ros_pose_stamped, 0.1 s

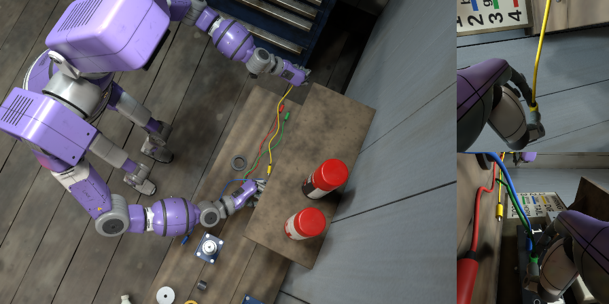R 608 -17 56, 86 24 -45, -4 91 41, 2, tips 18 34 106, 18 57 108, 6 46 63, -10 44 56. L 544 473 46, 36 78 -52, -91 41 0, 2, tips 19 -33 107, 21 -55 109, 6 -45 62, -11 -43 56. Base. Camera 538 -286 1320, -9 26 -96, 90 43 3
right_pose: {position: {x: 0.6075, y: -0.0173, z: 0.0560}, orientation: {x: 0.084, y: 0.848, z: 0.193, w: 0.486}}
right_gripper: {position: 0.0018}
right_thumb: {thumb_x: 0.0176, thumb_y: 0.0344, thumb_z: 0.1061}
right_index: {index_x: 0.0185, index_y: 0.0570, index_z: 0.1078}
right_middle: {middle_x: 0.0062, middle_y: 0.0455, middle_z: 0.0627}
right_ring: {ring_x: -0.0099, ring_y: 0.0438, ring_z: 0.0556}
left_pose: {position: {x: 0.5438, y: 0.4732, z: 0.0461}, orientation: {x: -0.472, y: 0.732, z: 0.265, w: 0.414}}
left_gripper: {position: 0.0021}
left_thumb: {thumb_x: 0.0193, thumb_y: -0.0331, thumb_z: 0.1072}
left_index: {index_x: 0.0206, index_y: -0.0551, index_z: 0.1088}
left_middle: {middle_x: 0.0060, middle_y: -0.0454, middle_z: 0.0623}
left_ring: {ring_x: -0.0108, ring_y: -0.0433, ring_z: 0.0557}
base: {forward: 0.0000, left: 0.0000, turn_left: 0.000}

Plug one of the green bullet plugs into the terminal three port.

right_pose: {position: {x: 0.6091, y: -0.0175, z: 0.0561}, orientation: {x: 0.085, y: 0.848, z: 0.192, w: 0.486}}
right_gripper: {position: 0.0000}
right_thumb: {thumb_x: 0.0196, thumb_y: 0.0509, thumb_z: 0.0956}
right_index: {index_x: 0.0214, index_y: 0.0424, index_z: 0.0993}
right_middle: {middle_x: 0.0062, middle_y: 0.0455, middle_z: 0.0628}
right_ring: {ring_x: -0.0099, ring_y: 0.0429, ring_z: 0.0556}
left_pose: {position: {x: 0.5441, y: 0.4732, z: 0.0458}, orientation: {x: -0.472, y: 0.732, z: 0.265, w: 0.414}}
left_gripper: {position: 0.0000}
left_thumb: {thumb_x: 0.0203, thumb_y: -0.0423, thumb_z: 0.1020}
left_index: {index_x: 0.0209, index_y: -0.0422, index_z: 0.1001}
left_middle: {middle_x: 0.0060, middle_y: -0.0451, middle_z: 0.0620}
left_ring: {ring_x: -0.0107, ring_y: -0.0433, ring_z: 0.0558}
base: {forward: 0.0003, left: -0.0001, turn_left: 0.000}
